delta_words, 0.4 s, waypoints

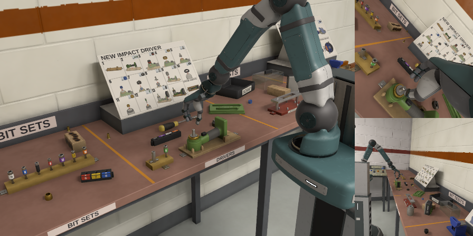R 39 547 1242, -2 100 2, -70 -2 71, 32, tips 15 23 124, 21 70 125, 4 70 125. Base. Camera 690, -2 40 92, 100 4 0

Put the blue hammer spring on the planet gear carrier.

R left 1 up 1 away 1 tipaway 0 open 1t500500500i500500500m500500500 B500500500
